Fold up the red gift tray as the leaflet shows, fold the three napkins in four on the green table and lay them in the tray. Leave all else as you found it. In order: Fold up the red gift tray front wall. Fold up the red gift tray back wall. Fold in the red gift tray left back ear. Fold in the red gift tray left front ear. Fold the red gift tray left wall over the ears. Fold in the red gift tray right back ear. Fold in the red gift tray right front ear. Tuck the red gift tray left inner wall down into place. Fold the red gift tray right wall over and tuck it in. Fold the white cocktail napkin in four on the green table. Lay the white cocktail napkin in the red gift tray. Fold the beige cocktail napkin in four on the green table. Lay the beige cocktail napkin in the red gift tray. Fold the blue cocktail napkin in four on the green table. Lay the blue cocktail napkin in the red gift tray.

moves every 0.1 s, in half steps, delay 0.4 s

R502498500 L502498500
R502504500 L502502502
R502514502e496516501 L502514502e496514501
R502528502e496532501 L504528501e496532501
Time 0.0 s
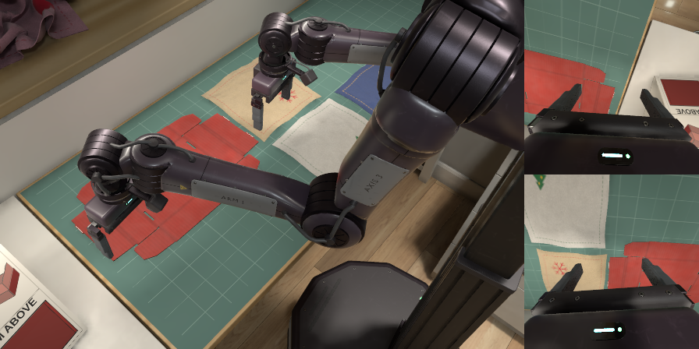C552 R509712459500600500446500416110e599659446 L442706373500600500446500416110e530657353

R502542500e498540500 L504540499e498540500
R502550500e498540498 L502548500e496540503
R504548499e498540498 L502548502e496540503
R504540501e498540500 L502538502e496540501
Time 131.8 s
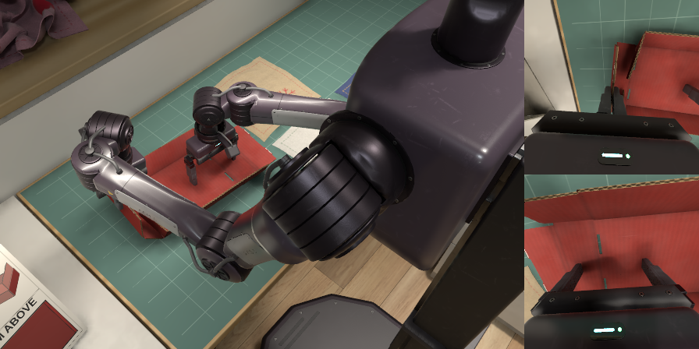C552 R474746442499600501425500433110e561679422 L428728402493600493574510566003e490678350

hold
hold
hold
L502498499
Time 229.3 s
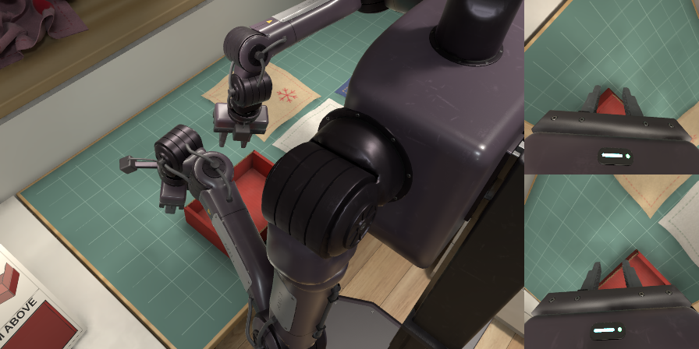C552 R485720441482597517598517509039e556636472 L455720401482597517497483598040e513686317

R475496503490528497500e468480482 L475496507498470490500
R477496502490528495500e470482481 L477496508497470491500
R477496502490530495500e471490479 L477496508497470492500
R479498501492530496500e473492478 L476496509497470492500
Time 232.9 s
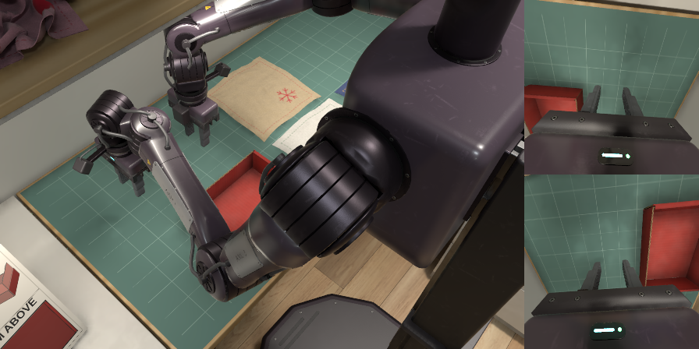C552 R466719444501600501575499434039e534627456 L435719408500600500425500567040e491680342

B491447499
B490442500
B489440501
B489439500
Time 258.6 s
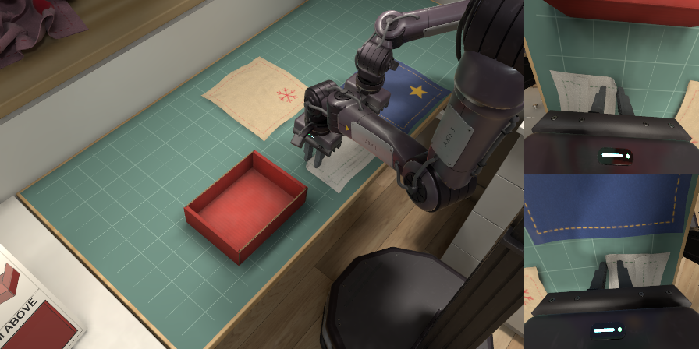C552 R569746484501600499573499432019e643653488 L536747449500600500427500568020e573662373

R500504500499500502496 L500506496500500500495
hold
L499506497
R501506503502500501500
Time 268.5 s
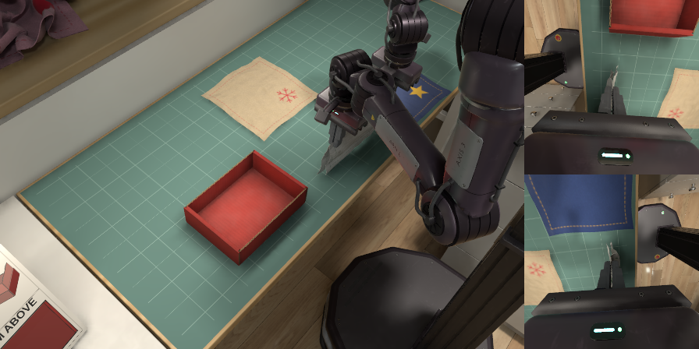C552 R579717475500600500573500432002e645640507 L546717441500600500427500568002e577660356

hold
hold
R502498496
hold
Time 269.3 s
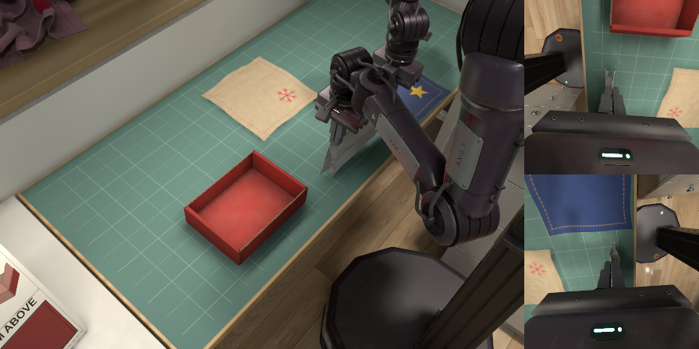C552 R579716475500600500573500432002e645639507 L545717441500600500427500568002e577660356

hold
hold
hold
hold
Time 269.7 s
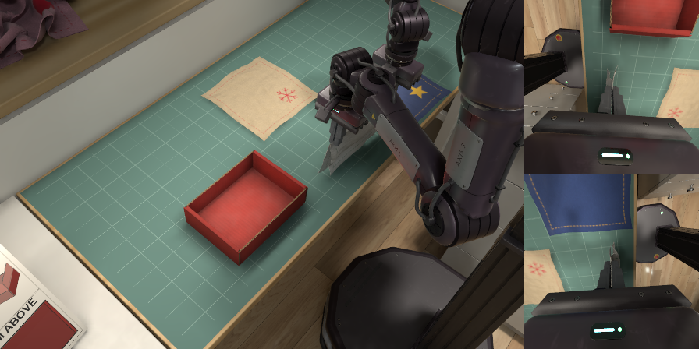C552 R579716475500600500573500432002e645639507 L545717441500600500427500568002e577660356

hold
hold
hold
hold
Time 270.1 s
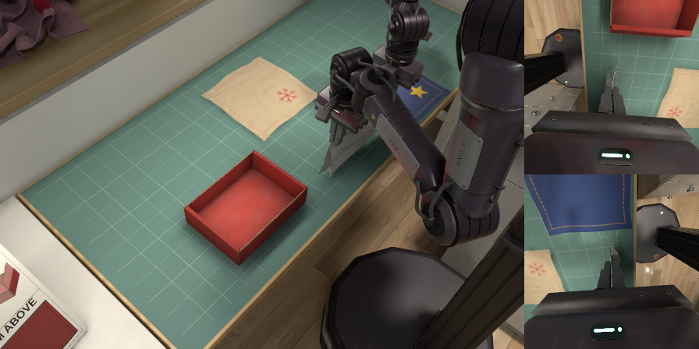C552 R579717475500600500573500432002e645639507 L545717441500600500427500568002e577660356

hold
hold
hold
hold
R494496506 L493496505
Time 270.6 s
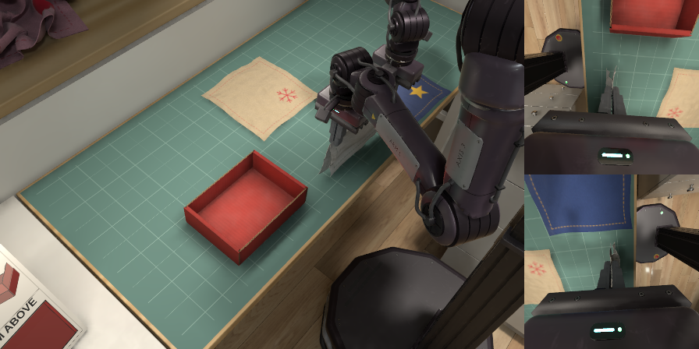C552 R579717475500600500573500432002e645639507 L545717441500600500427500568002e577660356

R485494515e481486510 L483494514
R474492523e472476519 L474492523
R466490529e467474519 L467490528
R465490531e471482512 L465492531
R467492532e475488505 L466494529
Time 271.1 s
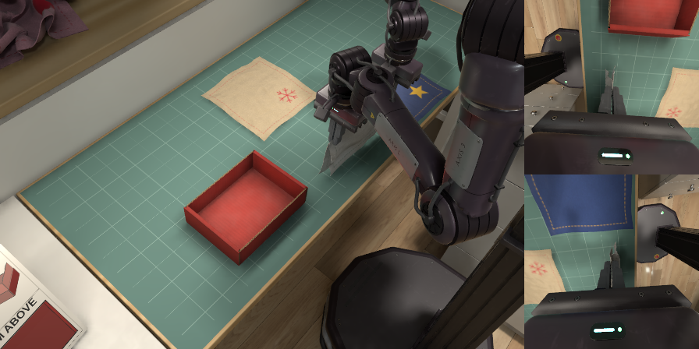C552 R578716476500600500573500432002e644639508 L544716442500600500427500568002e577660356

R471496530 L469494529
R470496527 L470496527
R469498529502500501500 L467500528502500501500
R464500533504500502500 L465502531503500504500
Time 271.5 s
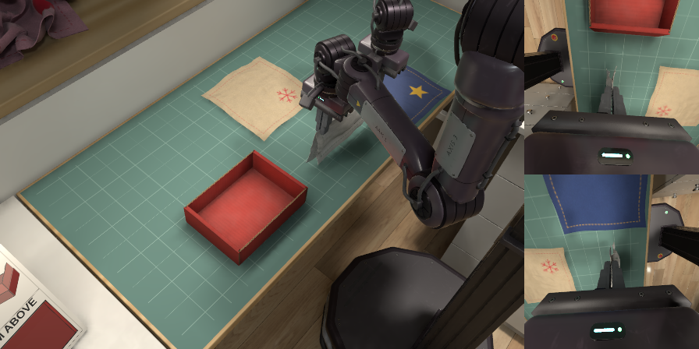C552 R571715483500600499573499432002e638634511 L537715448500600500427500568002e574662365

R465504531504500505500 L466502529504500505500
R470506527504500505500 L470504527504500505500
R482506517506500506500 L480506516504500505500
R494506508506500506500 L492508507505500507500
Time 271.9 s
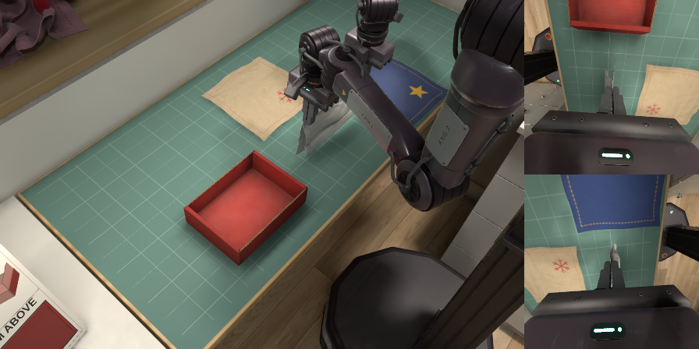C552 R563714491500600500573500432002e632632511 L528715456499600501427499568002e570661375

R505510496505500507500 L502510496507500508500
R511514488507500508500 L508512489507500508500
R515516485509500509500 L515516485507500508500
R517516484509500509500 L517518482507500508500
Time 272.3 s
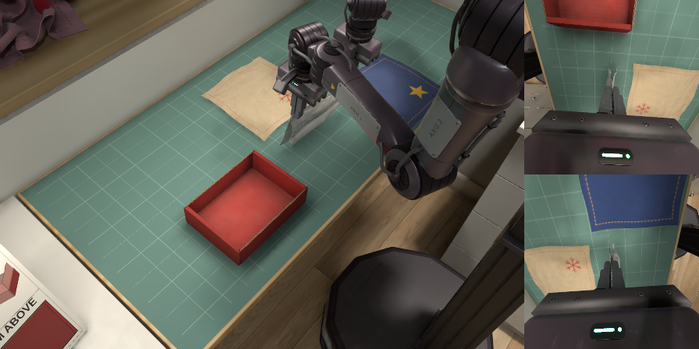C552 R557716496496600504573506432002e631632511 L524717461496600504427494568002e567661377

R517516484507500508500 L516516483509500509500
R517516484507500508500 L516516483509500509500
R516514483509500509500 L516516483509500509500
R518514483509502509500 L517514482509500509500
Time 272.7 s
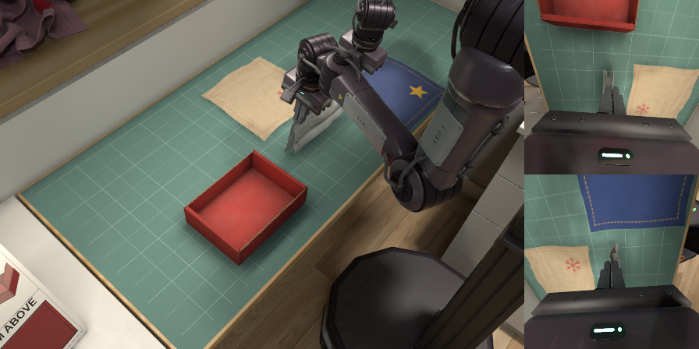C552 R560720493489599510572514433002e637634511 L526720458489599509428486568002e568661370

R518512483509500509500 L518512483509500509500
R518512483509500509500 L519512481507500508500e499496468
R518514483509500509500 L517512482509500509500e498496470
R517514484509500509500 L517514482509500509500
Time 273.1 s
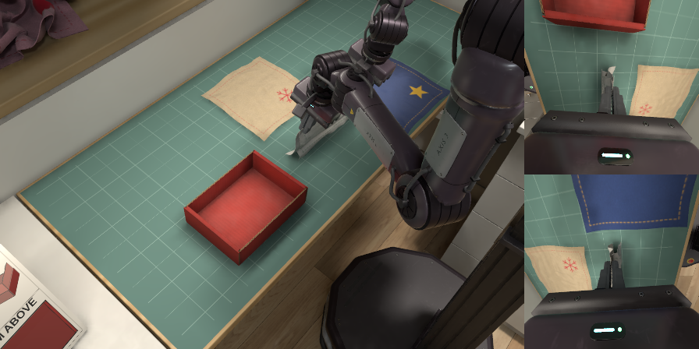C552 R564723490483597515571523433002e643635511 L530724455482597516429476566002e568661361

R516514483508500511500 L517516482508500511500
R516514483508500511500 L516516483508500511500
R516516483510500510500 L515516485509500509500
R517518486510500510500 L515518485510500510500
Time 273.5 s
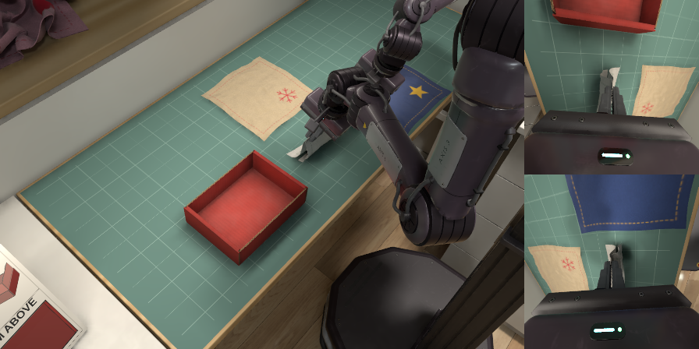C552 R567726487477595521569531435002e647635511 L533726452477595521431468565002e568660355

R515518485509500512500 L516518483509500512500
R515518485509500512500 L516518483508500511500
R515516485510500510500 L515518485509500509500
R514516487509500509500 L514518487510500510500
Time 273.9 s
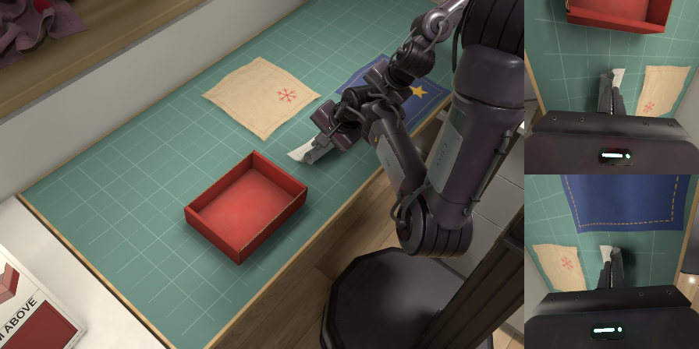C552 R571730483470591527566541437002e649634512 L537730449470591528433459562002e565658348

R514518487509500509500 L512518486508500511500
R514516487508500511500 L513518484508500511500
R515516485509500509500 L514516487509500509500
R514516487507500508500 L514516487507500508500
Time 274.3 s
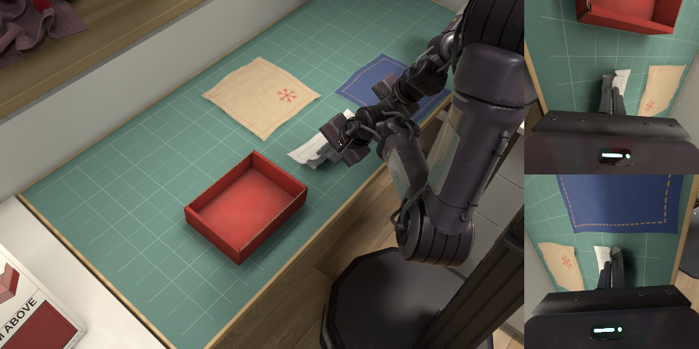C552 R574735480462586534563551441002e644633513 L540735445462586535438448559002e564657344

R514516487507500508500 L514516487507500508500
R513514489507500508500 L514516487507500508500
R513514489508502506500e479520475 L511514488507498508500
R513514489508502506500e487522473 L511514488506500506500
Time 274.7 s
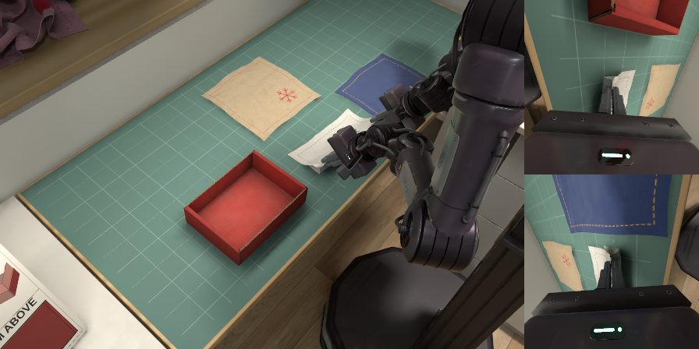C552 R577738477457581539559558444002e638633512 L543739443456581539441441556002e565656343

R512512491506500506500e493520478 L510512490504500505500
R508506493504500505518e499514486 L506506492504500505518
R506500494e504508493 L505498496
R504494497500500500522e507502499 L505494496500500500522
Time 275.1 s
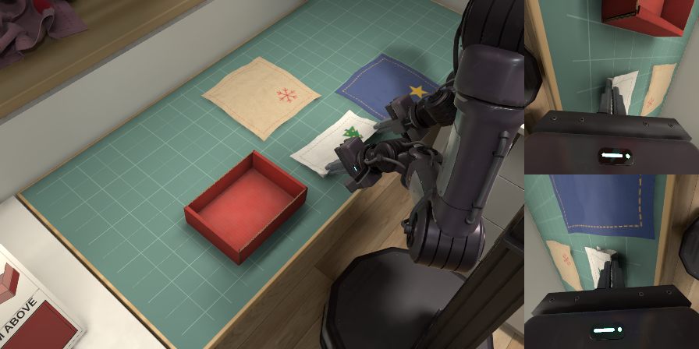C552 R580742475452576543555565447002e631638506 L546743440452576544445435552002e568656342

R504492497e508502502 L505492496
R506492492e509504500 L507492495
R514492487e514508496 L513494489498500499500
R519494481497500496500e522508496 L519494481496500498500
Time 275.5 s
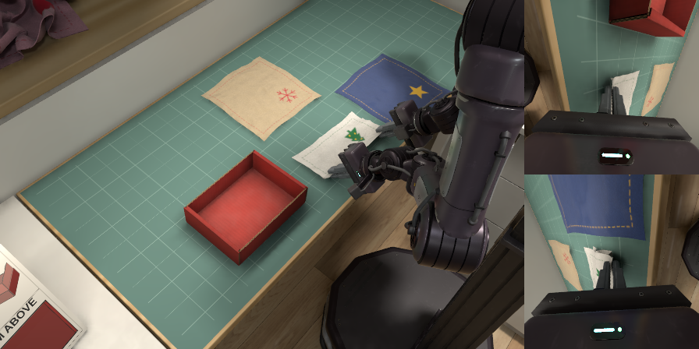C552 R581743474450574545554567448019e631640504 L547743439450574545446433551007e569656342

R524490477493500492500e534504505 L524488477492500494500
R527482476491500488500e547498514 L526482477491500488500
R519472481485500485500e564488521 L518472483486500483500
R511464488483500482500e577478525 L510464490483500482500
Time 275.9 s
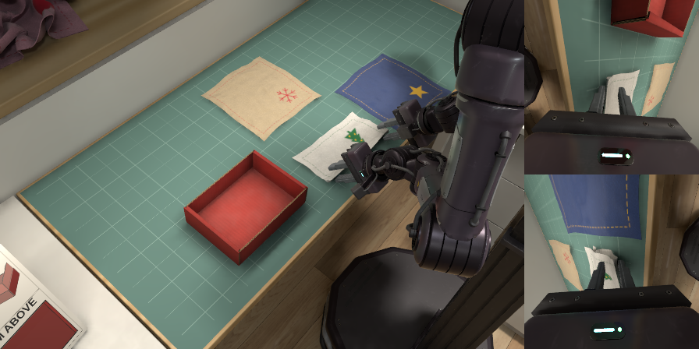C552 R583742472451575544554566448024e633641504 L549742437451575544446434552024e569656341

R499462497481500481500e583478519 L501462498484500480500
R494464503481500481500 L497464505482500479500
R497474505489500487500 L496474503487500486500
R500488504
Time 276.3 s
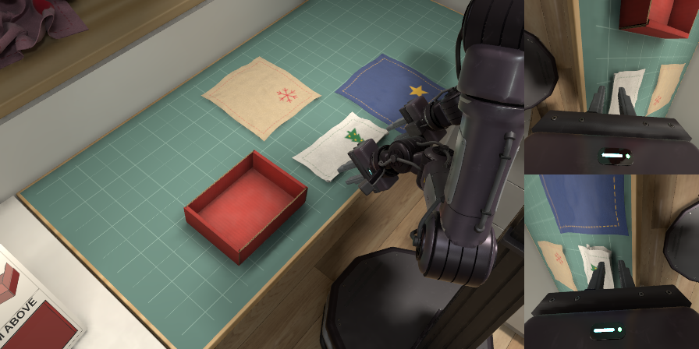C552 R588737468459584537561555442024e643640506 L553737433459583537440445557024e569654336

hold
R501498498500500500500 L501500498
hold
R501500498
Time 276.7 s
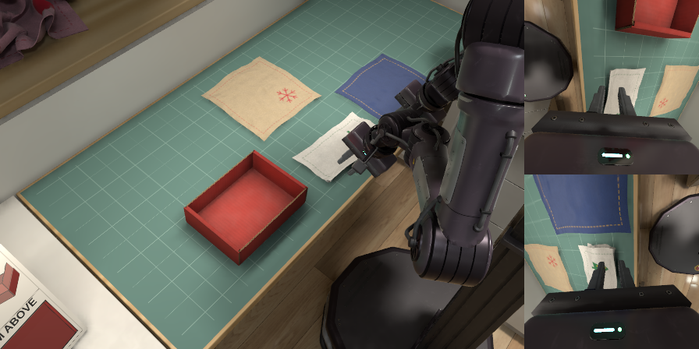C552 R587730468470591527566541437024e660637508 L553731434469591528434459563024e567653336

hold
hold
L500498500
hold
hold
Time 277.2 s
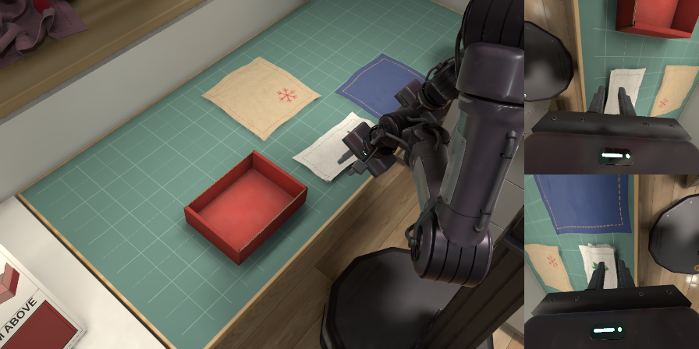C552 R587730469470591527566541437024e660637508 L553731434469591528434459562024e567653336

R490502502496500495500 L494502506496500495500
R484504509491500491504 L486506513490502490504
R480508521487502486500 L480508521487502486500
R475512525484502483506 L476510523484502483506
R478514524483502482500 L475512525484502483500
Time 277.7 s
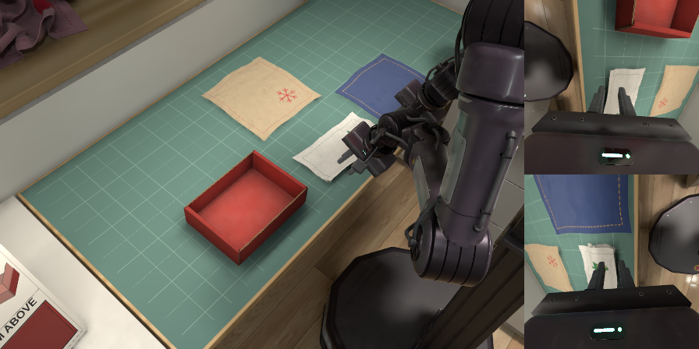C552 R587730468470592527567540437024e660637508 L553731434470591527434459563024e567653336

R479514523484502483500 L475516521485502485500
R481516519486502483500 L480516516485502485500
R483518516487500486500 L483516514488500484500
R484520512487500486500 L484520512488500484500
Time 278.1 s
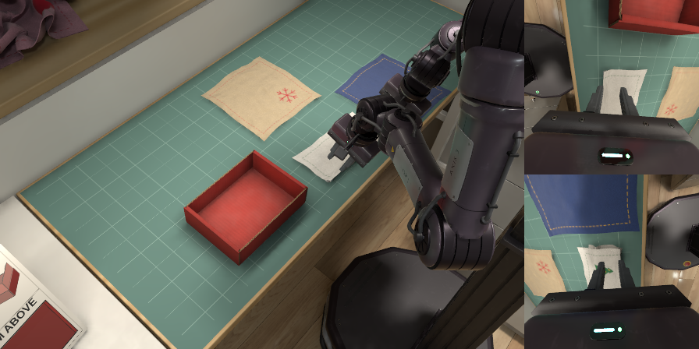C552 R581733474483597515570523432030e665646497 L547733440482597516430476568030e572657345

R484520512489500487500 L486522513489500487500
R489520508492500489500 L490522510491500491500
R494520503495500493500 L493520505494500494500
R497518501 L497518501497500496500
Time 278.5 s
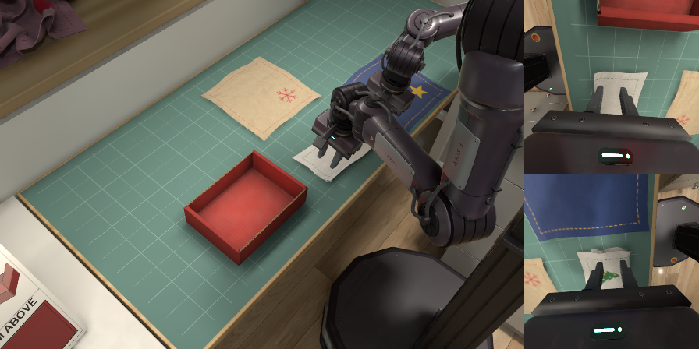C552 R577737477493600506571509430030e659651491 L543737443493600507429490570030e576660355

R500516500 L501516498
R503514499 L501514498
R501514498 L501514498
R500510500 L501510498
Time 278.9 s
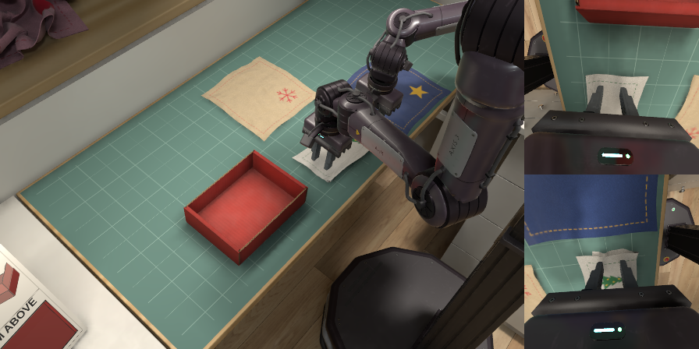C552 R575742479500600500571500429030e650653489 L541742445500600500429500570030e576661365

R500506500 L501506498
hold
L501500498
hold
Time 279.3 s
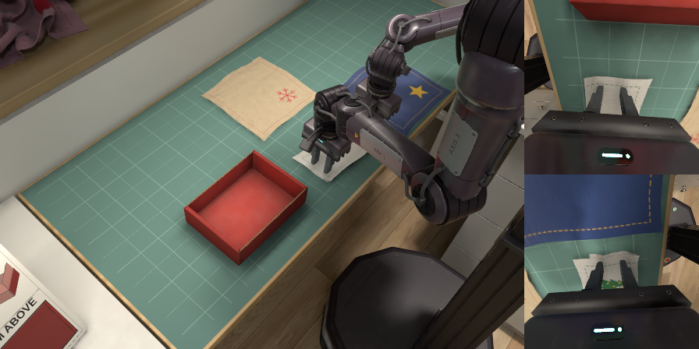C552 R575745479500600500571500430030e649653489 L541746445500600500429500570030e576661366

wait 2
R501500498 L501502498
R501502498 L501504498
L501504498
L501506498
hold
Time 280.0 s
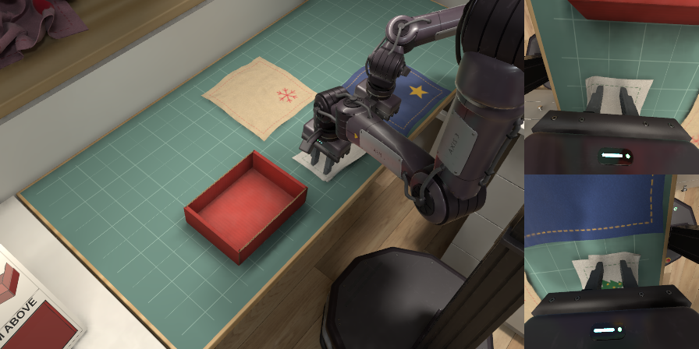C552 R575746479500600500571500430030e649653489 L541746445500600501429500570030e576661367

R501502498
hold
hold
R502502496 L502504496
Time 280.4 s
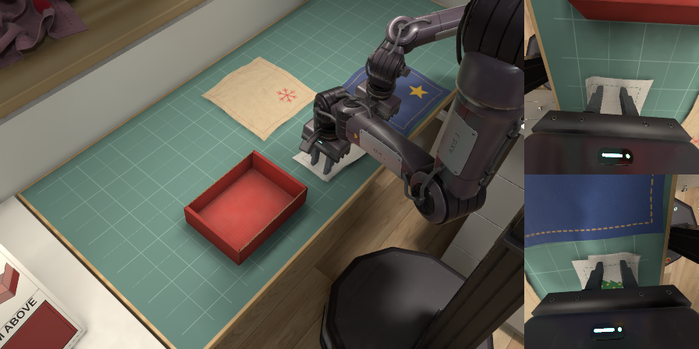C552 R575746479500600500571500430030e649653489 L541746445500600500429500570030e575661367

R506502494 L506504494
R509500491 L509504491
R513500489 L514504487
R513502489 L515504485
R513502489 L512504486
R513502489 L511504488
R510502490 L512506486
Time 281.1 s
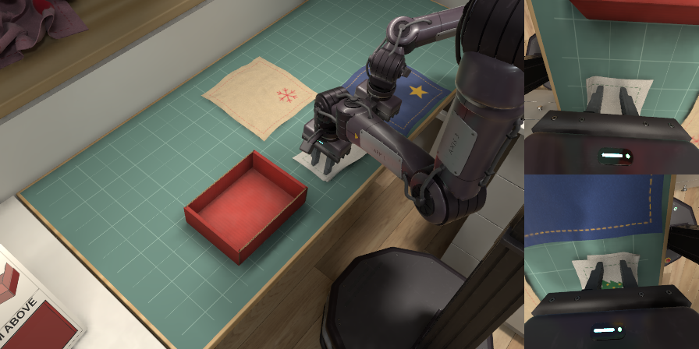C552 R576746478500600500571500430030e651653489 L541746445500600501429499570030e576661365

R510502490 L512506486
R513502489 L512506486
R512502491 L512506486
hold
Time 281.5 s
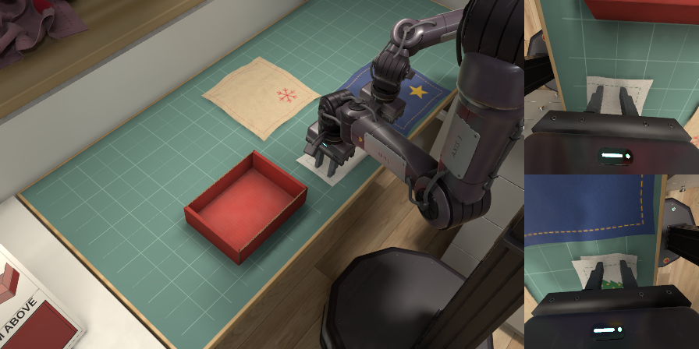C552 R578746477500600500571501430030e652653488 L543746443500600501429499570030e577661364

hold
hold
R504496497 L504492493498500499500
R504488497 L501478489
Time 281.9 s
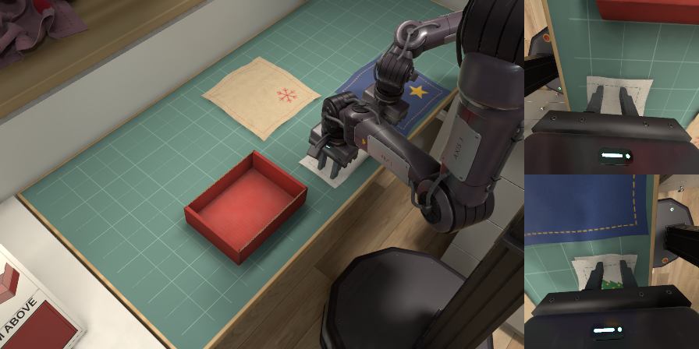C552 R579746475500600500571501430030e654653488 L545746441500600501429499570030e578661362

R499478497 L492460489500502500500
R496472498499498497500 L486450483499506502500
R496476495 L477450476503512504500
R491482495500496500500 L470454471503518506500
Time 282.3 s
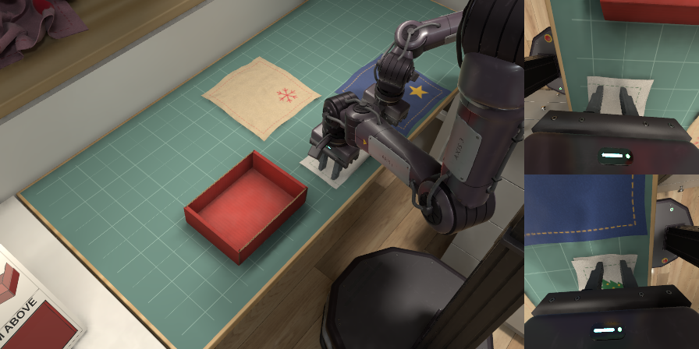C552 R580746475500600500571500430030e654653488 L545745441500600500429500570030e578661361

R490486490500488500500 L463458467505524507500
R485486485500482500500 L463462464507528508500
R482488483500478500500 L464470465504528509500
R478488481502474501500 L467476469502528508500
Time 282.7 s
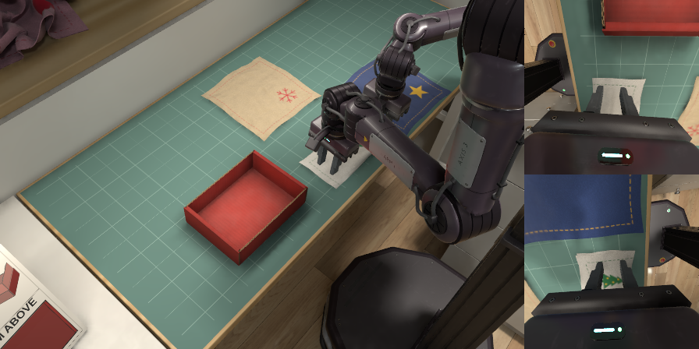C552 R579741475501600500572499430030e653653487 L542736438499600501433499574030e578660356

R476490478500470500500 L466480470503530506500
R474490477500468500500 L466484470503530506500
R472492476500466500500 L465486472503530506500
R472492476500464500500 L466486475503530506500
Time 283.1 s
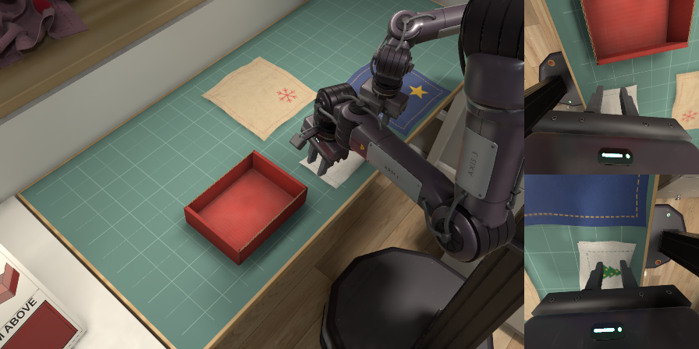C552 R576738472501600500580499440030e650654487 L534728430493600505449492586030e580658348

R473492474500464500500 L466486475501530507500
R473494474500466500500 L466488475501532507500e515502515
R475496475500468500500 L468490476502534505500e516504520
R477498476500470500500 L470492475501534507500e507504517
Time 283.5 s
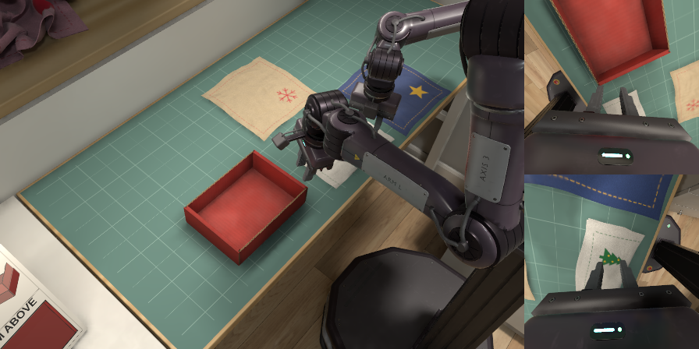C552 R570736467501600500592499461030e642654487 L526724424490599510471487595030e584657346

R478500477500472500500 L472492476501532507500e500504513
R478498477501472503500 L477494479500532504500
R478498477502470501500 L479498480500532504500
R476500478502470501500 L481498481499532506500
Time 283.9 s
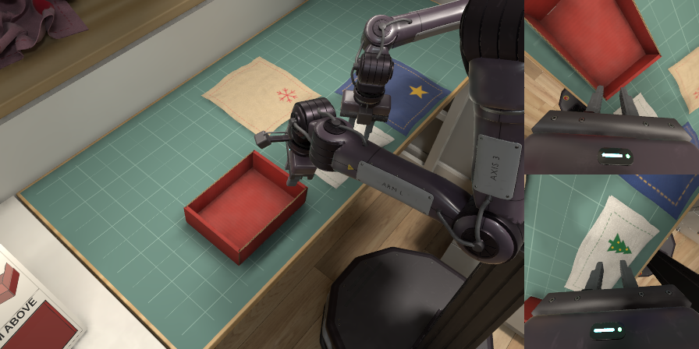C552 R563735461501600500599499490030e632652486 L517721418488598515500485599030e587657349

R477500476502470501500 L484498480497532505500
R477500474503470499500 L485498481497530505500
R477502476503470499500 L486498483500530504500e482504504
R478502477504470502500 L488500484500532504500e482504504
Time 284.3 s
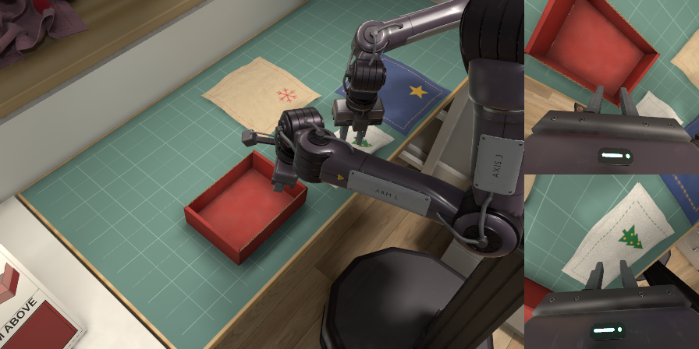C552 R558735457501600501600499510030e627651485 L512720414488598518522485596030e587658352

R478502477504470502500 L490500485497532505500
R480502478503472499500 L491498486497530505500
R481502481502474501500 L494498490498524504500
R483502482504476502500 L498498492498518504500
